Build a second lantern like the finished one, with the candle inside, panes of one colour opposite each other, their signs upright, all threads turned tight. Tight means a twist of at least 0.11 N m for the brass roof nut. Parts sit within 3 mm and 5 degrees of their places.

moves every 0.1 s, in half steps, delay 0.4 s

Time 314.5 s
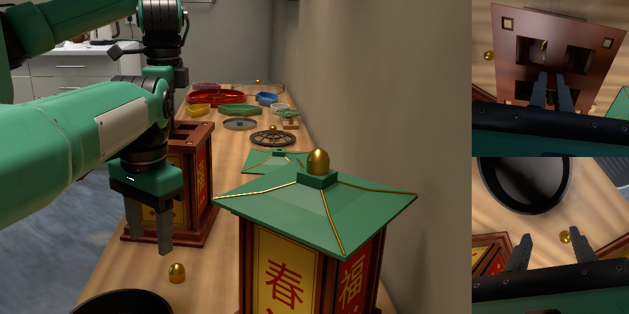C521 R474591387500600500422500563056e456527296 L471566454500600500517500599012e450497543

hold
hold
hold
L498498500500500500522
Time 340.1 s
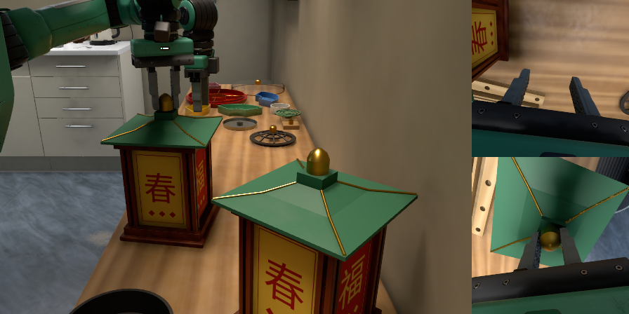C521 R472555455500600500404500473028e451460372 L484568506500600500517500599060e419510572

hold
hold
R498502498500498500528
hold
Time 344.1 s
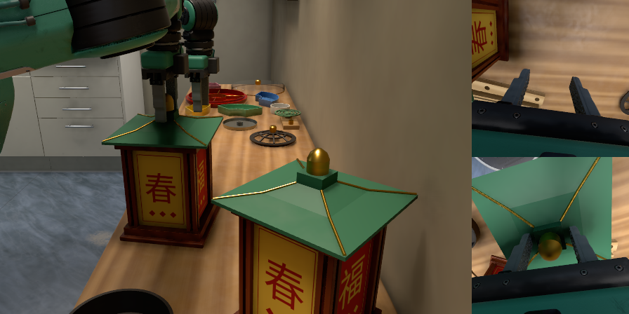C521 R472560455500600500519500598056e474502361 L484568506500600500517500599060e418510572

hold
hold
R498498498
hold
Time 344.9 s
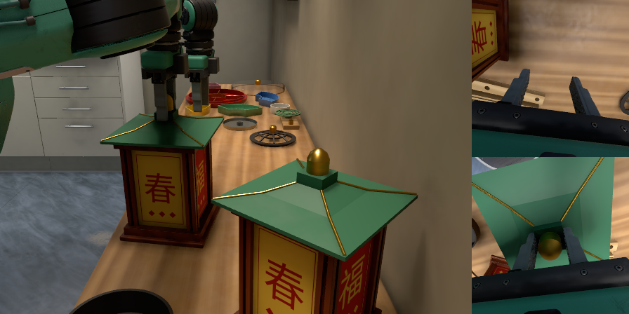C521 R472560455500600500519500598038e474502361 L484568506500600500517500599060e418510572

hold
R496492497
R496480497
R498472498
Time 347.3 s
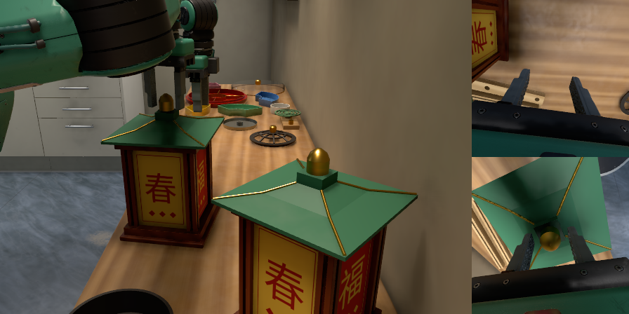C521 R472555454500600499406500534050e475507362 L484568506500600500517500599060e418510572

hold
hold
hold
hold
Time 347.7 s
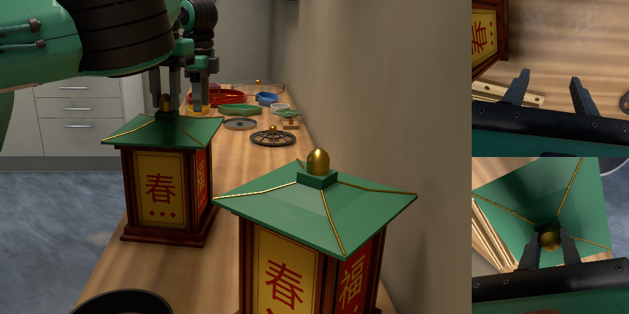C521 R472555454500600499406500534028e475507362 L484568506500600500517500599060e418510572

R498498498500546500500
R498498498500590498500
R498498498500612498500
R498498498500612500500
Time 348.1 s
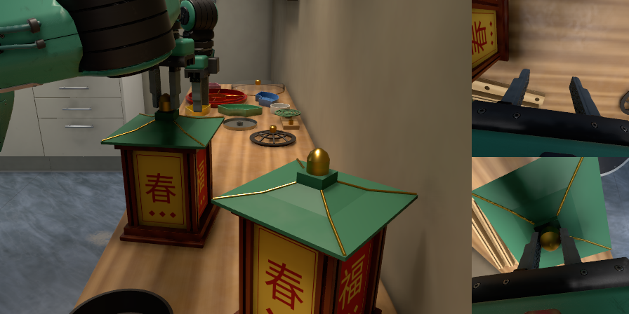C521 R472555454500600499406500534028e475507362 L484568506500600500517500598060e418510572

R498498498500614500500e494476501
R498498498498614500500
R496498497498614500500
R496498497498614500500
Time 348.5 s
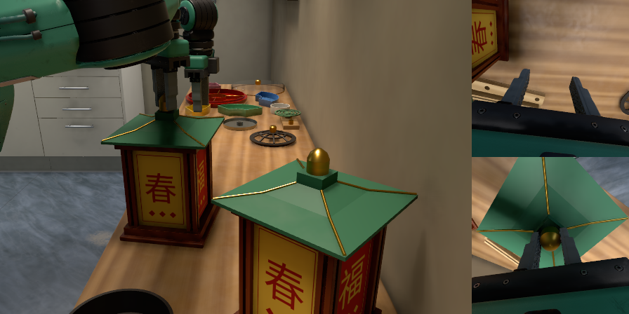C521 R472555454500600500451500587028e475504361 L484568506500600500517500599060e418510572

R498498498498612500500
R498498498498614500500
R496498497498614500500
R496498497498614500500e490470508
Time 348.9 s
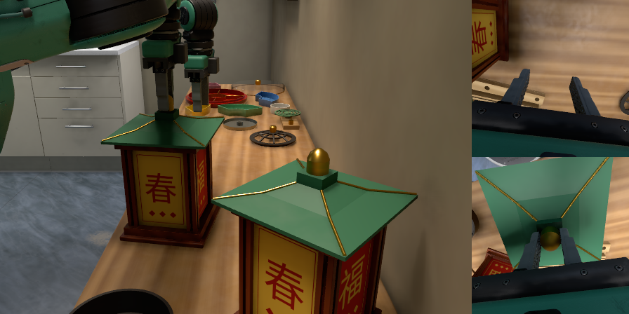C521 R472555455500600500529500596028e473498361 L484568506500600500517500599060e418510572

R496498497498612500500
R496498497498614500500
R496498497498614500500
R498500498498614500500
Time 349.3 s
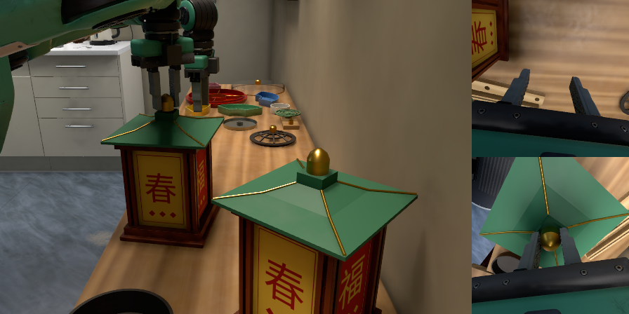C521 R472555455500600499589500545028e472493361 L484568506500600500517500599060e419510572

R498500498498614500500e484464507
R496500497498614500500
R496500497498614500500
R496500497498614500500
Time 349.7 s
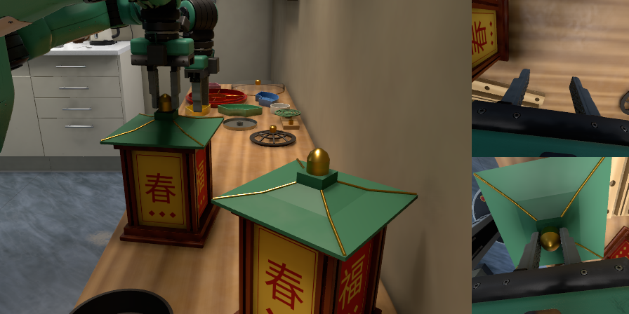C521 R472555455499600499594500466028e469487362 L484568506500600500517500598060e419510572

R498500498498614500500
R496500499498612500500
R496500499498612500500
R496500497498614500500
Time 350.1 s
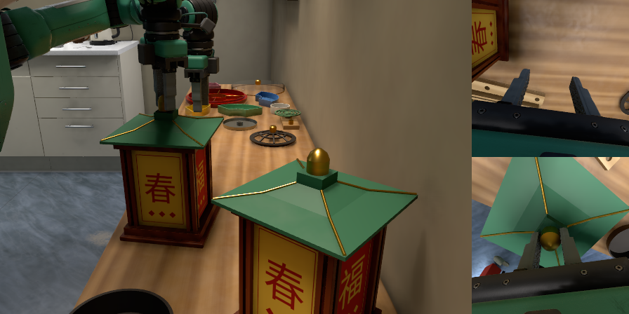C521 R472555454499600499549500413028e466481363 L484568506500600500517500598060e419510572

R496500497496614499500e467456524
R496500497496614499500
R496500499498614500500
R498500500498606500500
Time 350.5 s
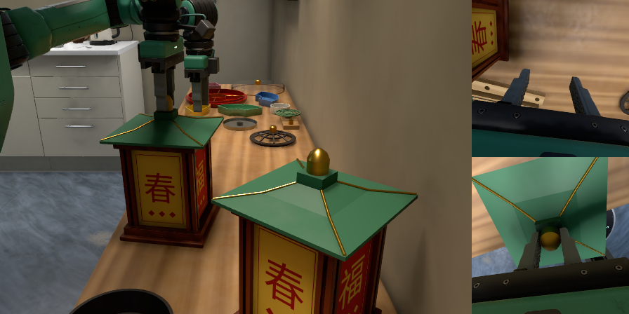C521 R472555454499600500461500408028e461471366 L484568506500600500517500598060e419510572

R498500498498568500500
R498500498500526500500
hold
R498500498500500500500
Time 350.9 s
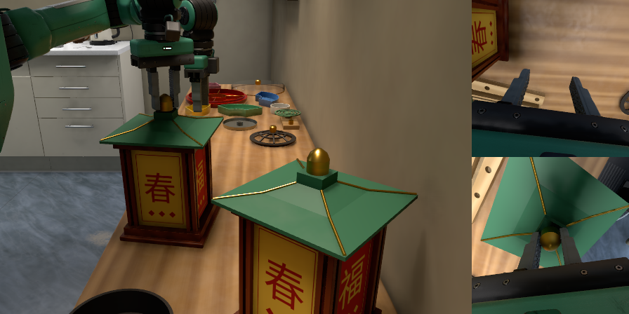C521 R472555454499600500410500456028e455463369 L484568506500600500517500599060e419510572

hold
hold
R496500499500498500514
hold
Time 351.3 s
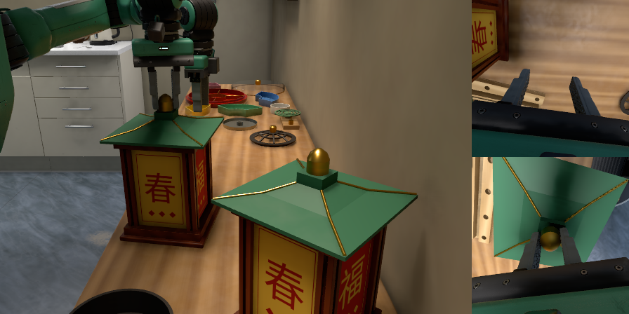C521 R472555454500600500403499475028e452460372 L485568506500600500517500599060e419510572

hold
hold
R498498498500490500500
R498498498502450500500
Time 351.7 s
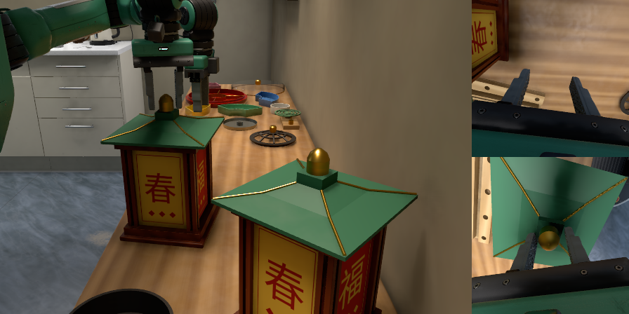C521 R472555455499600500403499475042e452460372 L484568506500600500517500599060e419510572

R498498498502410500500
R499498496502390500500
R498498498500388500500
R498498498502388498500
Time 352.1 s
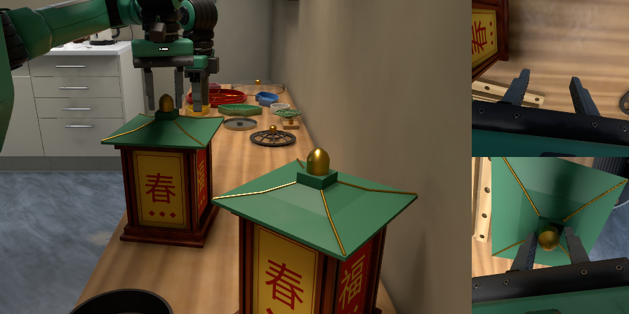C521 R472555455499600500408499462042e453462371 L484568506500600500517500598060e419510572

R498498498502388498500
R498498498502386500500e526542489
R498498498500386500500
R498498498500386500500
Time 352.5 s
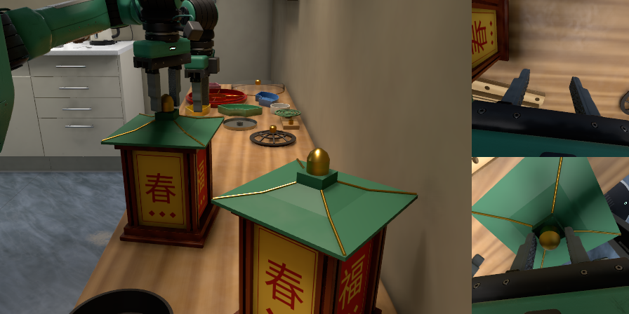C521 R472555455499600499453499412042e459469367 L485568506500600500517500598060e419510572

R496498497502386500500
R496498497502386500500
R498498498502386500500e517536495
R498498498502386500500
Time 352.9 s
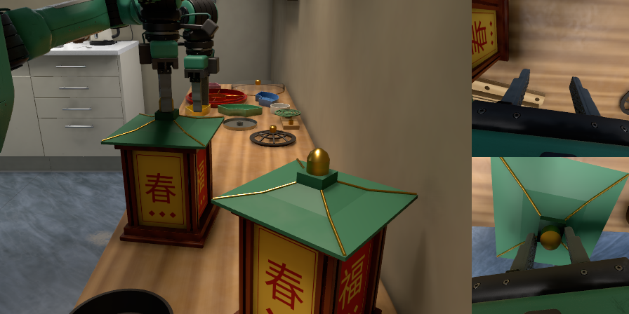C521 R472555455499600499541499409042e466479364 L484568506500600500517500598060e418510572

R498498498502388500500
R498500498500388500500
R498498498500386498500
R498498498502386500500e510528500
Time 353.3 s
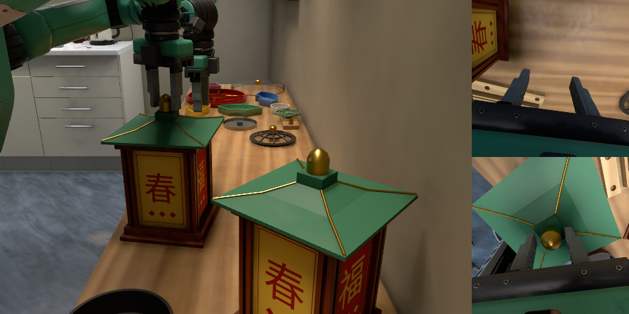C521 R472555455499600499591500458042e469485362 L485568506500600500517500599060e418510572

R496498497502388500500
R498498498502388500500
R498498498500386500500
R498498498500386500500
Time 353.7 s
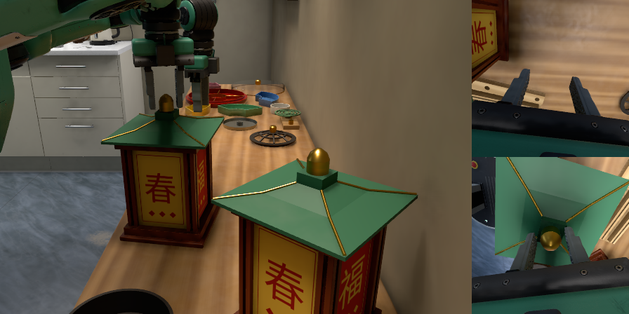C521 R472555455500600499589501546042e472493361 L484568506500600500517500599060e418510572

R496498497500386500500e506522503
R496498497502386500500
R498498498502386500500
R498498498502386500500
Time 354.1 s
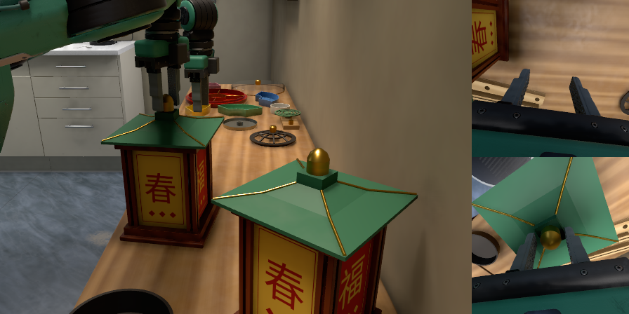C521 R472555454500600499537501593042e473498361 L484568506500600500517500598060e418510572

R498498498500388500500
R496498499500388500500e503516505
R498500500500396498500
R498498498502436498500
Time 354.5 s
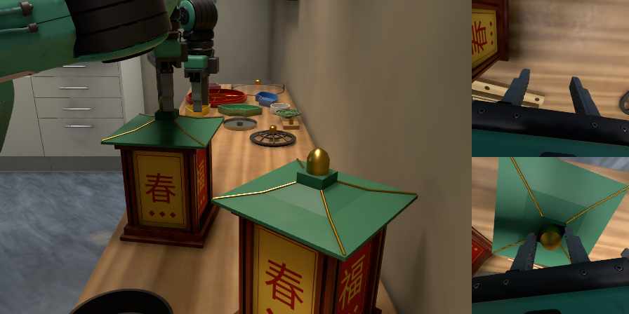C521 R472555454500600500449500586042e475504361 L484568506500600500517500599060e418510572

hold
R498498498500496500500
R498498498500500500481
hold
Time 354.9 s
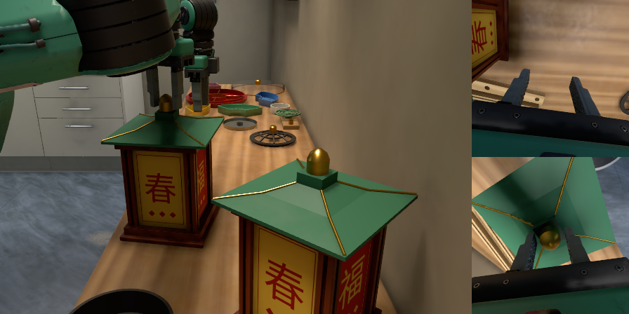C521 R472555455500600500407500535042e475507361 L484568506500600500517500599060e418510572

R496498497
hold
hold
hold
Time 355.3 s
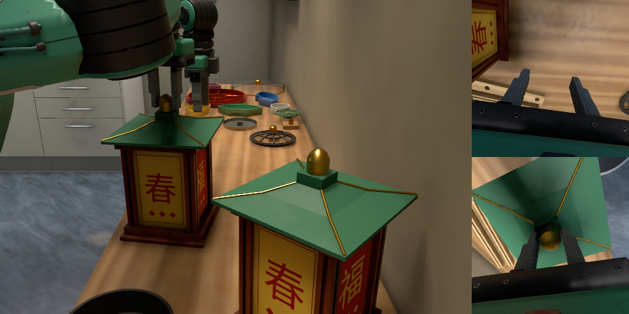C521 R472555455500600500406500534028e475507361 L484568506500600500517500598060e418510572

R498498498500544500500
R498498498500590500500
R498498498500612500500
R496498497500612500500
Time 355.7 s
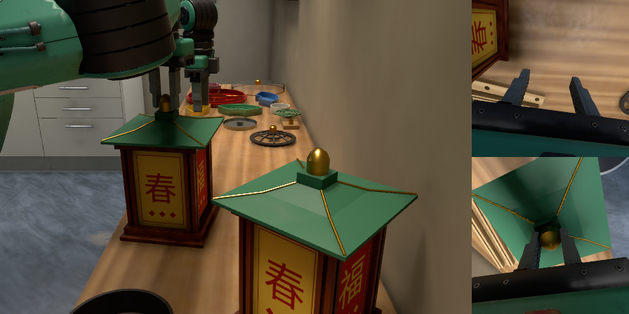C521 R472555455500600500406500534028e475507361 L484568506500600500517500599060e418510572

R496498497498614500500e494474501
R498498498498614500500
R498498498500612502500
R498498498500614500500
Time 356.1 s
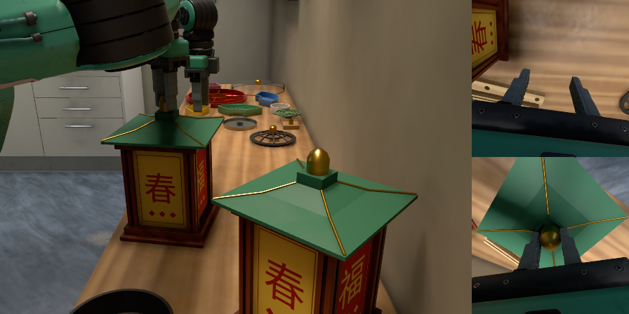C521 R472555455500600501451500587028e475504361 L484568506500600500517500598060e418510572

R496498497500614500500
R496498497500614500500
R496498497500614500500
R498498498500614502500e491472506
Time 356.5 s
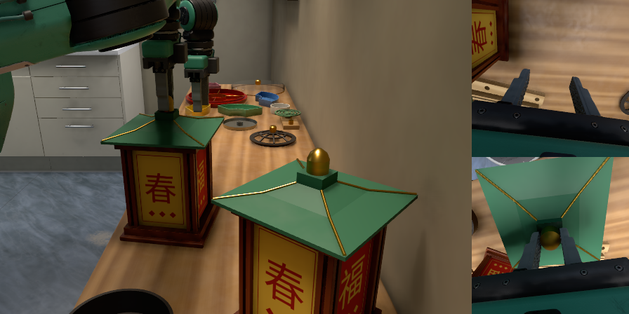C521 R472555455500600500529500596028e474499361 L484568506500600500517500599060e418510572

R498498498500614502500
R496498497500614502500
R496498499498614502500
R496498497498614502500
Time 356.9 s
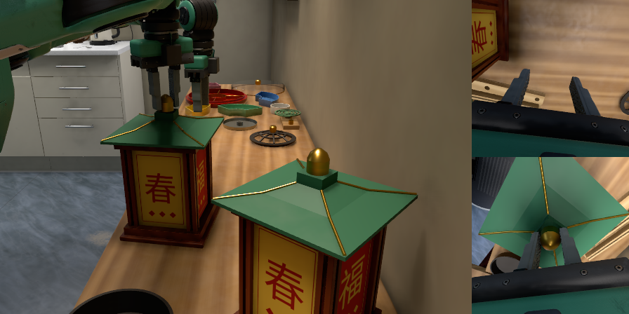C521 R472555455500600500589500545028e472494361 L484568506500600500517500599060e418510572

R496498497500614500500
R496500497500614500500
R498500498500612500500e484464511
R498500500500612500500
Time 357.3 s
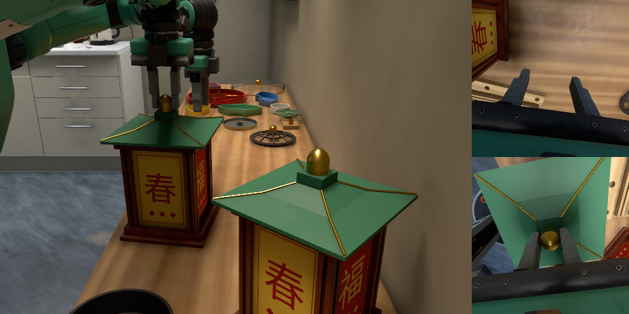C521 R472555455500600500594500466028e470487362 L484568506500600500517500599060e419510572

R496500499500614500500
R496500499500614502500
R496500497500612502500
R496500497498612500500
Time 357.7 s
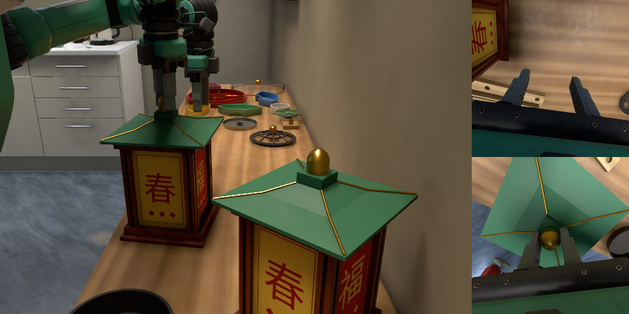C521 R472555455500600500540500408028e466480363 L484568506500600500517500598060e419510572

R496500499498612500500
R498500500498614502500e467458524
R498500498500614502500
R496500497498606500500
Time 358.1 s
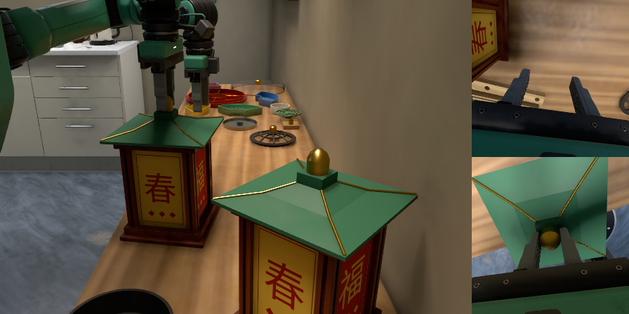C521 R472555455500600501462501408028e461472365 L484568506500600500517500599060e419510572

R496500497498568500500
R496500499500526500500
R498500498
hold
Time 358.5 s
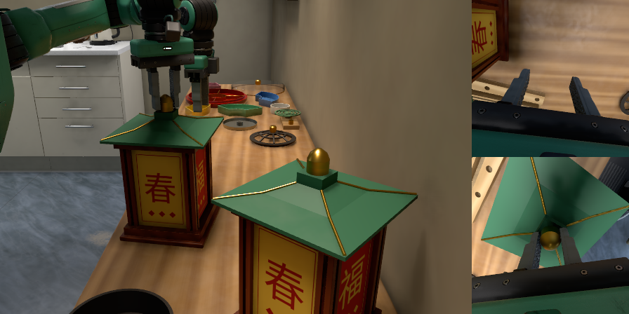C521 R472555454500600501407500464028e454462370 L484568506500600500517500599060e419510572

hold
hold
hold
R498500500500498500514
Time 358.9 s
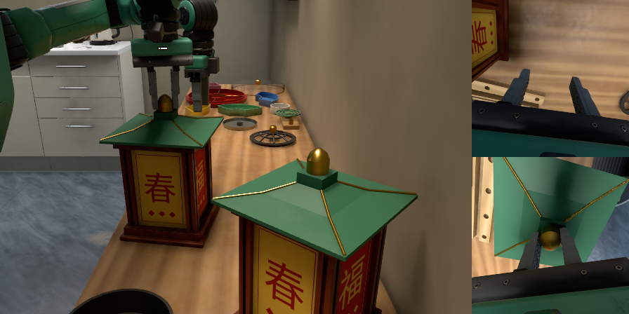C521 R472555454500600500403500475028e453461371 L485568506500600500517500599060e419510572

hold
hold
hold
R499498496500492500500
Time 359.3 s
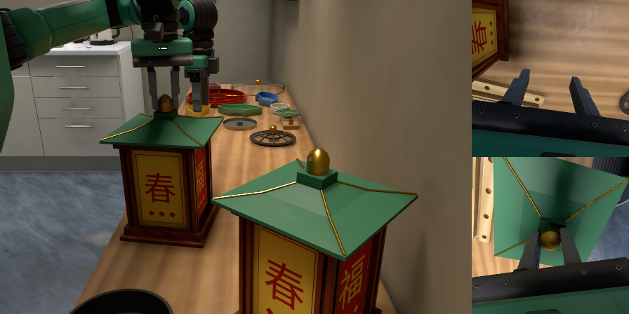C521 R472555455500600500403500475040e453461371 L484568506500600500517500599060e419510572

R499498496500458500500
R498498498502418500500
R498498498502398500500
R498498498500394500500
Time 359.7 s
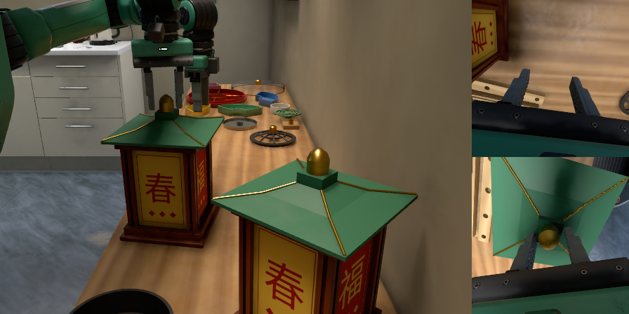C521 R472555455500600500404500473042e453462371 L484568506500600500517500599060e419510572

R498498498500392498500
R496498497502392498500
R496498497502392500500
R498498498500392500500
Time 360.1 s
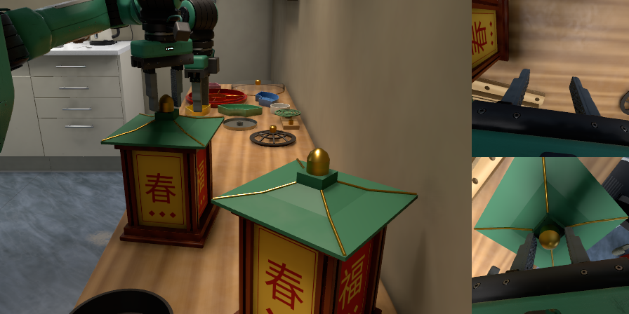C521 R472555455499600500440500420042e459469367 L485568506500600500517500598060e419510572

R498498498500392498500e521536496
R498498498500392498500
R498498498502392500500
R498500498502392500500
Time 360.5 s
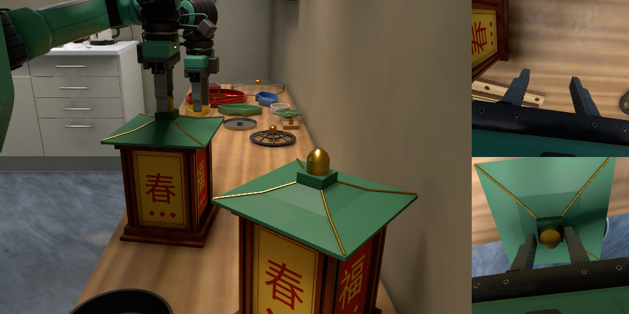C521 R472555455499600500513500401042e465478364 L484568506500600500517500599060e418510572

R498500498500394500500
R498498498500394498500e510528500
R498498498500392498500
R498498498502392500500
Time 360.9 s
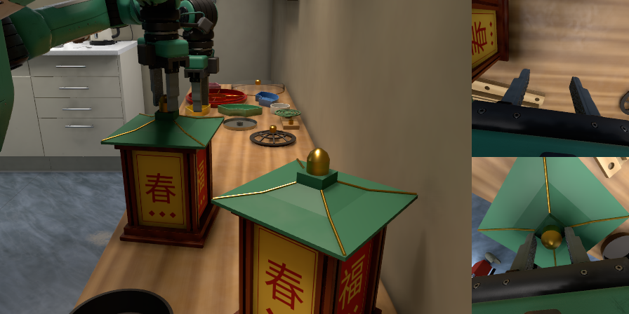C521 R472555455499600500579500438042e469485362 L484568506500600500517500599060e418510572

R498498498500394500500
R499498496500398500500
R496498497500434500500
R496500497500474500500
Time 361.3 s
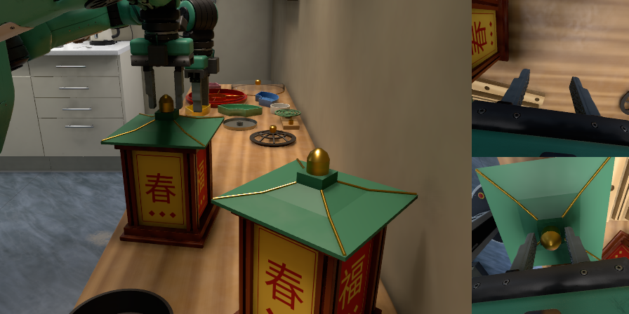C521 R472555455500600500600500510042e471491361 L484568506500600500517500598060e418510572

hold
hold
R498498498500500500481
hold
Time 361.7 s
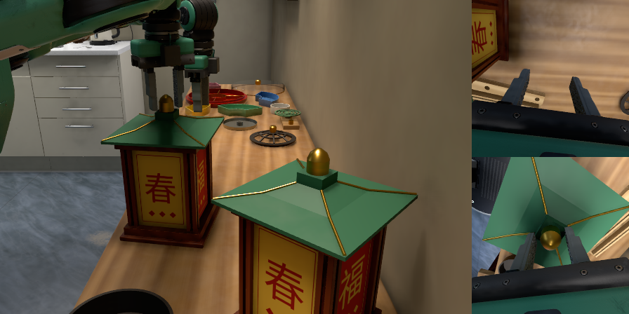C521 R472555454500600500583500555042e472496361 L485568506500600500517500598060e418510572

hold
hold
hold
hold
